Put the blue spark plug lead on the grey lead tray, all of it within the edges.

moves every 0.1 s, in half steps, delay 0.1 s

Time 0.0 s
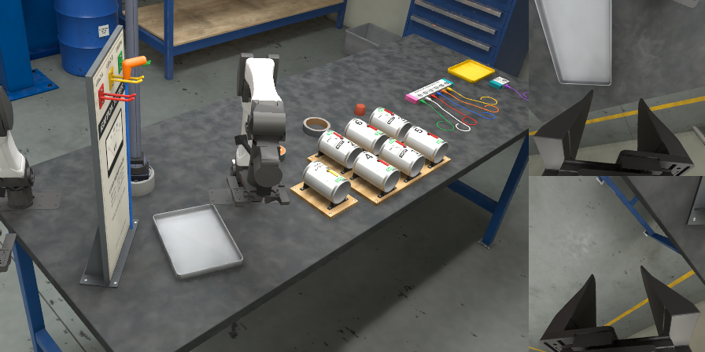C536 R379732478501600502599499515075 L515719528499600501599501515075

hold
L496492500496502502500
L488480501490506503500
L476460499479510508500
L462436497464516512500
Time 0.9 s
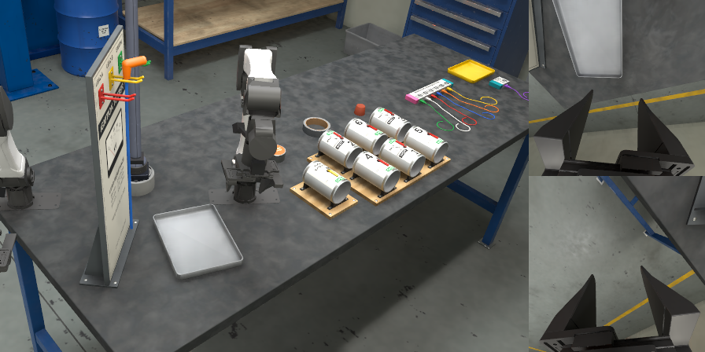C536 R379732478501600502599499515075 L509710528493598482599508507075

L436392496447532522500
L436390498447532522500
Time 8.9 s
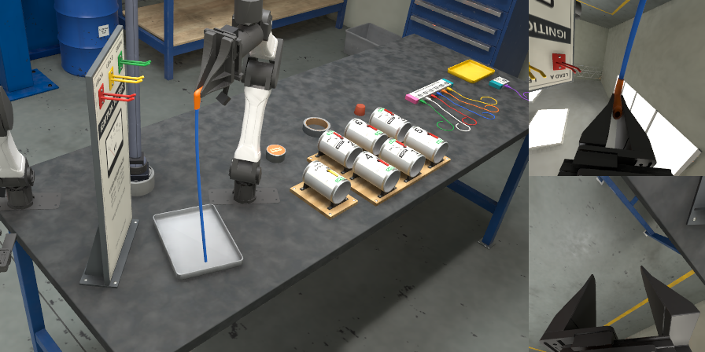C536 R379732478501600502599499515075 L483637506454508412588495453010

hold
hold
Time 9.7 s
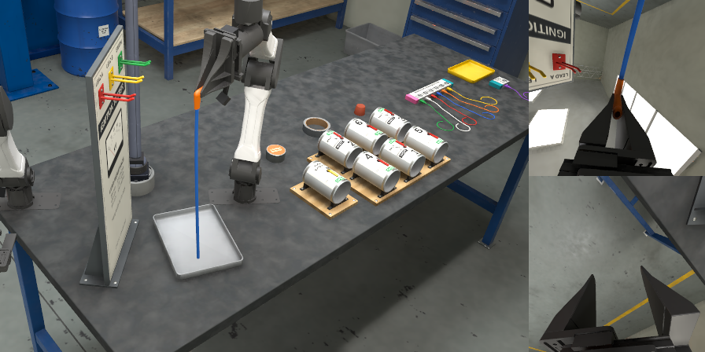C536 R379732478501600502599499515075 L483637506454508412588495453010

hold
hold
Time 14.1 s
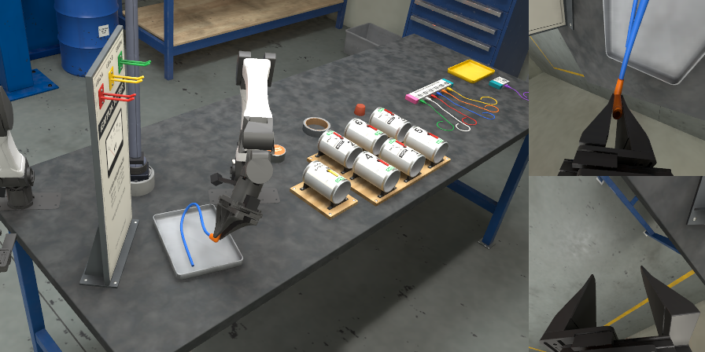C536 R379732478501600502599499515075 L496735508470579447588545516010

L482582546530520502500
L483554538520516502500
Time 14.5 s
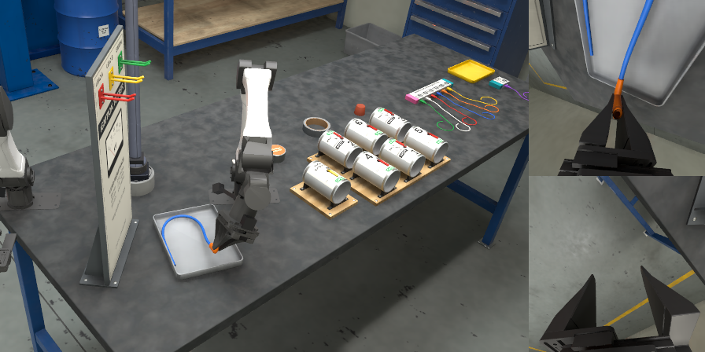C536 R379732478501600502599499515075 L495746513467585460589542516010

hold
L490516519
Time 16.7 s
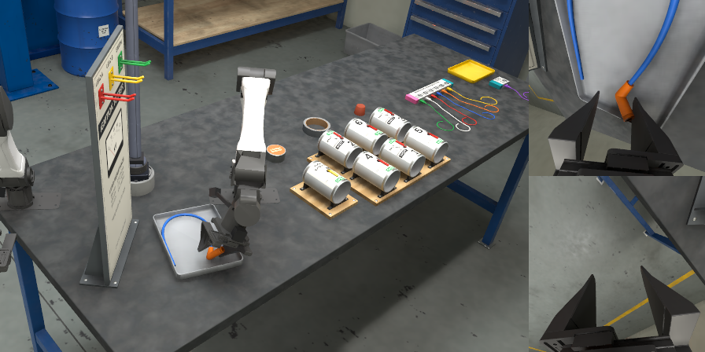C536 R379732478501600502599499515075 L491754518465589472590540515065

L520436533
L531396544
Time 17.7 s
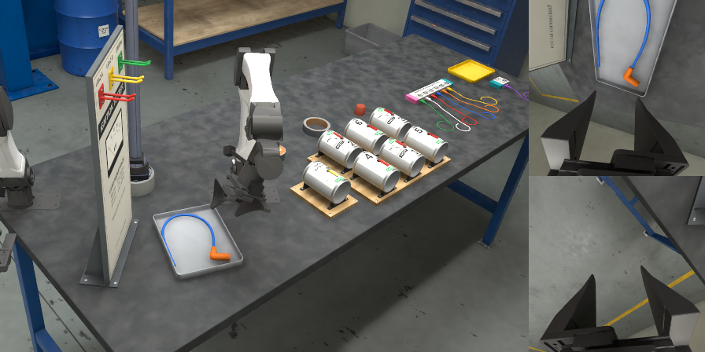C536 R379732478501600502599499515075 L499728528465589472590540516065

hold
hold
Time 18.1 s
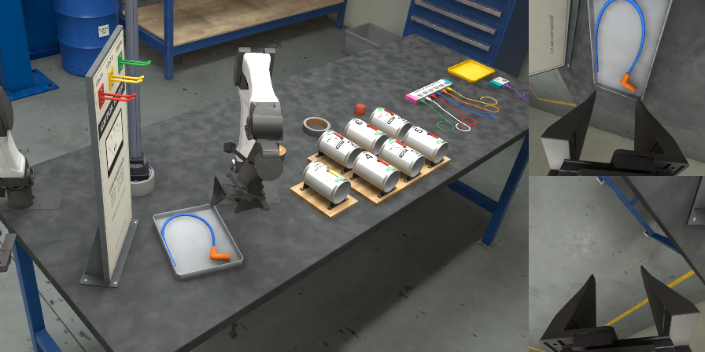C536 R379732478501600502599499515075 L499728530465590475590540517065

hold
hold
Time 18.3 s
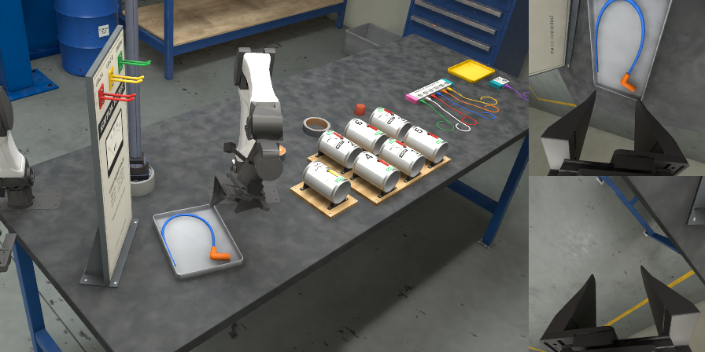C536 R379732478501600502599499515075 L499728530465590475590540517065

hold
hold
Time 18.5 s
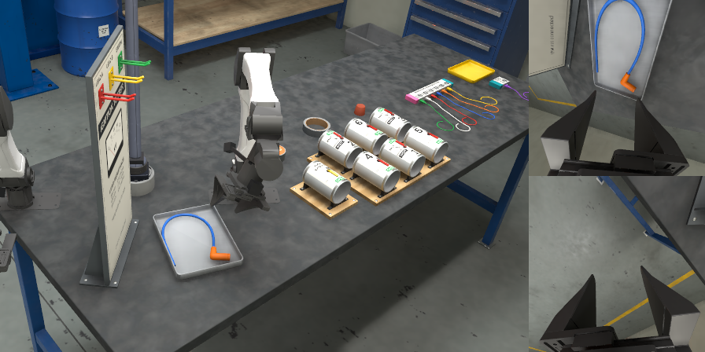C536 R379732478501600502599499515075 L499728530465590475590540517065

hold
hold
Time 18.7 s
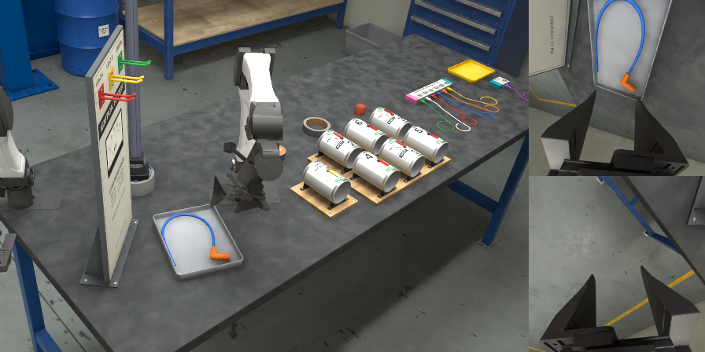C536 R379732478501600502599499515075 L499728530465590475590540517065

done
